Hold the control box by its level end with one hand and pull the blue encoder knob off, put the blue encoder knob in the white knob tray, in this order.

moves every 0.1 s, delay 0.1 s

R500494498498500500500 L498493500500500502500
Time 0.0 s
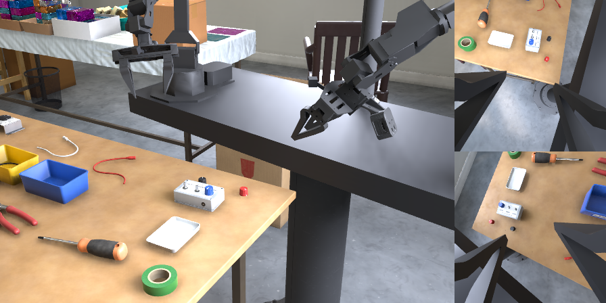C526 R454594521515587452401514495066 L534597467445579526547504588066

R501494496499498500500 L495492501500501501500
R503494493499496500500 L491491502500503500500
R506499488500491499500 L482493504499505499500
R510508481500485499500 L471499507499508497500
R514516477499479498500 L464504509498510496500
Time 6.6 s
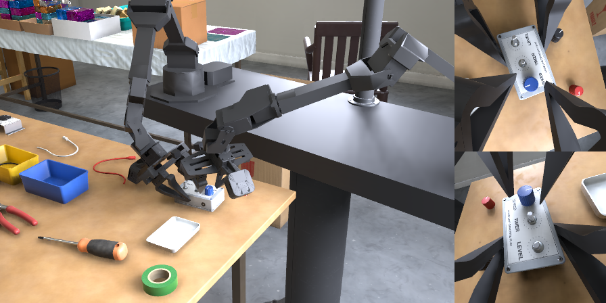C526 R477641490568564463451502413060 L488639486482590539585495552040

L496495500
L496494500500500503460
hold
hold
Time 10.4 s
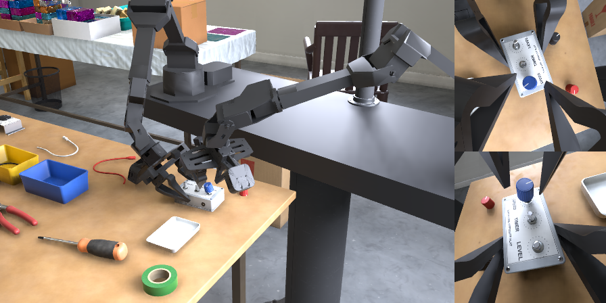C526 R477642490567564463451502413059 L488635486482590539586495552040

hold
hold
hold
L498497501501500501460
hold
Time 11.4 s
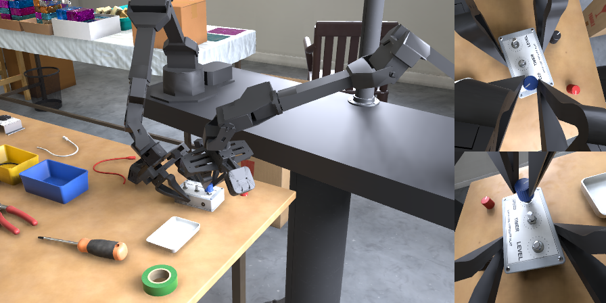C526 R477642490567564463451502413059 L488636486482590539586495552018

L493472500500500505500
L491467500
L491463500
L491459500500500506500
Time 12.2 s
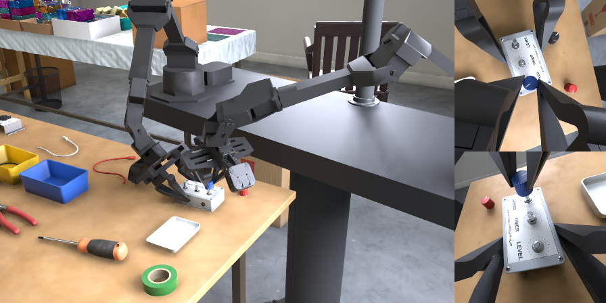C526 R477642490567564463451502413059 L488634486483591539585494552018

L489454501
L489456501
hold
hold
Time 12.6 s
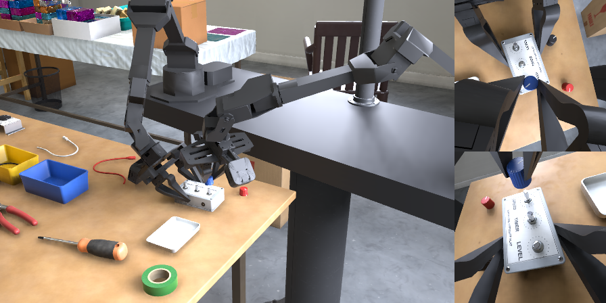C526 R477642490567564463451502413059 L488632486483591539585494552018

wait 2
R498507506502499501500 L487460497500497508500
R498500503501500501500 L483459492500493508500
R497493498499500501500 L479458483499487508500
R497487494497500501510 L475460474499481507500
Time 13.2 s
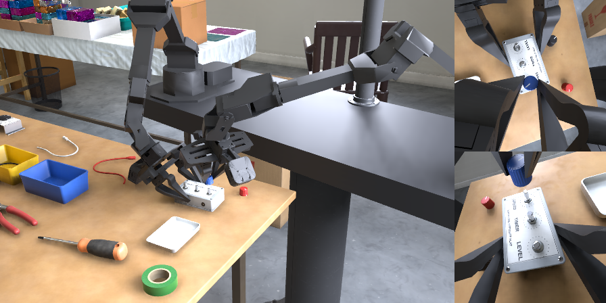C526 R477642490567564463451502413059 L487631485482591538584494554018

R497486493 L473468467499478506500
R497483493 L472478464498476505500
R496475493 L472485463498476504500
R493465494495500501500 L472493461498475504500
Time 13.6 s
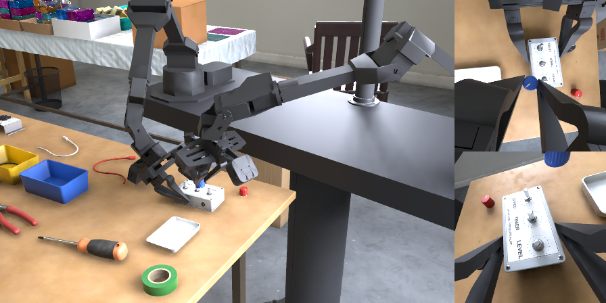C526 R477642491567564463451502413066 L483629478475591532571495570018

R490451497 L474501460498475502500
R486438502 L475503460498475503500
R480434512 L477505462498476503500
R474435522 L479508465498478503500
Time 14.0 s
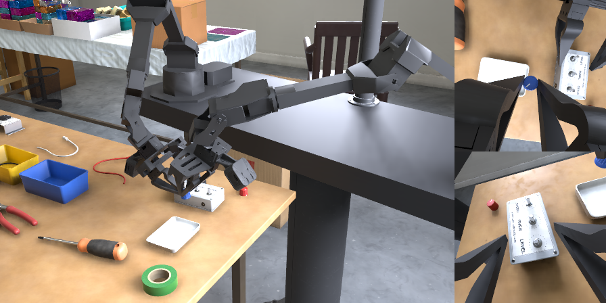C526 R475636491567564463451502413066 L476630466467592522550497587018

R470440529 L483512475
R470447532 L488513485499491503500
R475457527 L492511493
R482466520 L493505497500498502500
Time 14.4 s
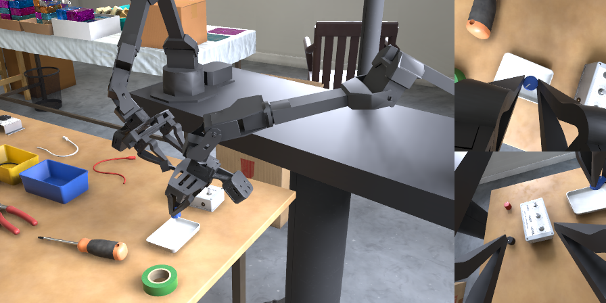C526 R467622500567564463451501413066 L472636458464592514533499594018

R489474511 L495500498
hold
hold
L495491499
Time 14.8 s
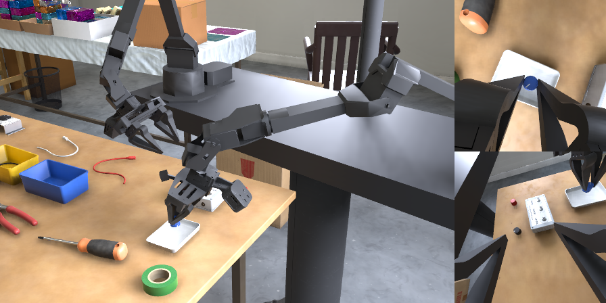C526 R463618505567564463451501413066 L471640458464592514532499595018

L495492499
L496498499
L496505499
L496508499
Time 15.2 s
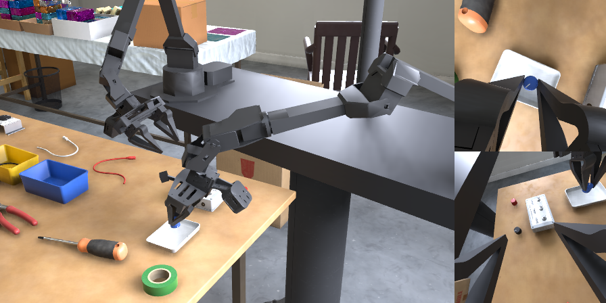C526 R463618505567564463451501413066 L471641458463592514532499595018

L496509499
L496505499
L496500499500500502515
hold
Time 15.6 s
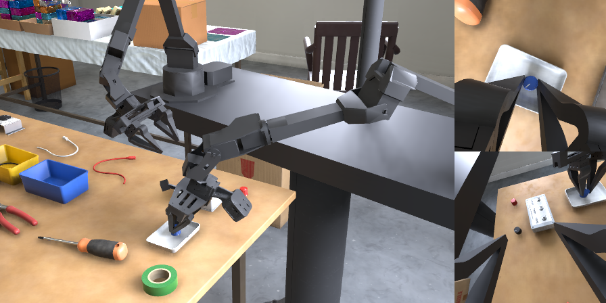C526 R463618505567564463451501413066 L472646458464592514532498595024

L494492499
hold
L495490500
L494476500500500504500
L494460500500500505500
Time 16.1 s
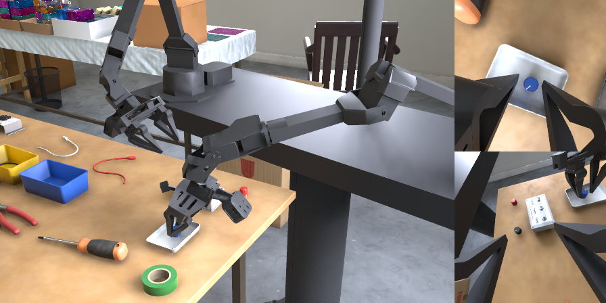C526 R463618505567564463451501413066 L471646458463592513532499595033

L497442499
L500421499
L509408499
L518408499500500508533
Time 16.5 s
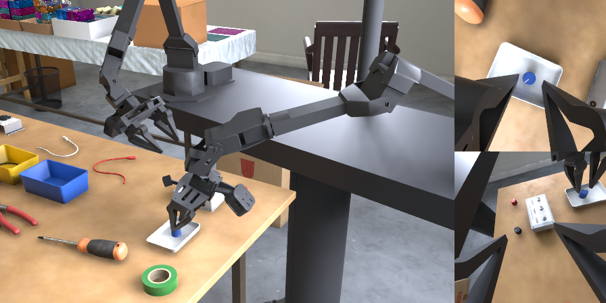C526 R463618505567564463451501413066 L474640458465593514532498595033

L520420499
L514432498
L507447498
hold
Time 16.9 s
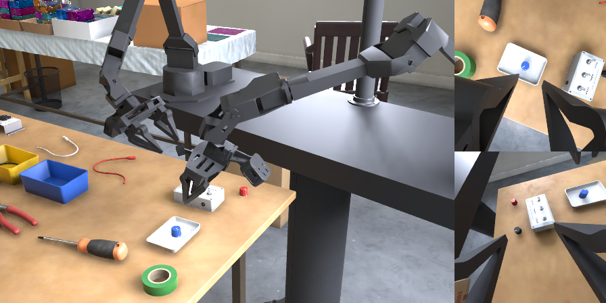C526 R463618505567564463451501413066 L481626458464592514532498595033

hold
hold
hold
L493466498
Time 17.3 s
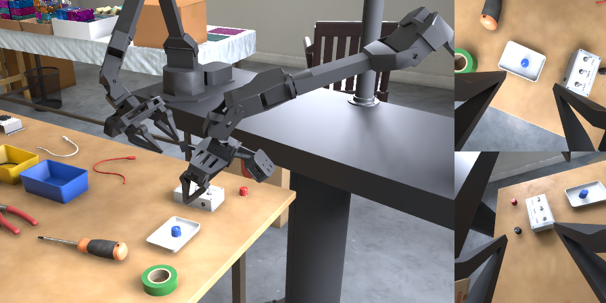C526 R463618505567564463451501413066 L482625458464592514532498595066

hold
hold
hold
hold
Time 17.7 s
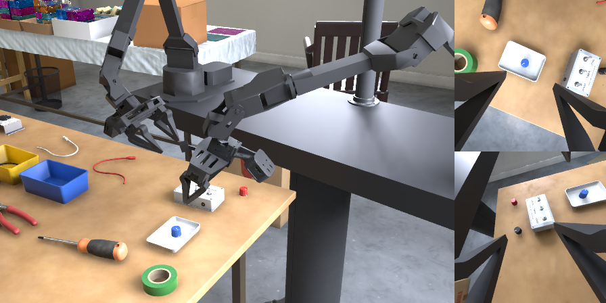C526 R463618505567564463451501413066 L482625458464592514532498595066

hold
hold
hold
hold
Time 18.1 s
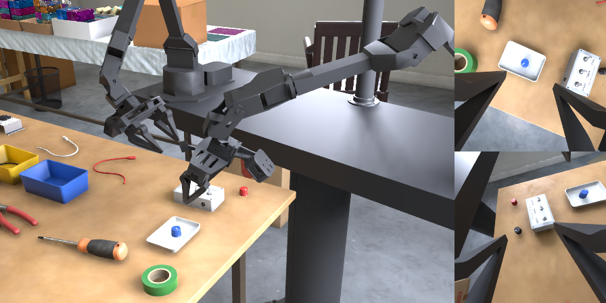C526 R463618505567564463451501413066 L482625458464592514532498595066

done
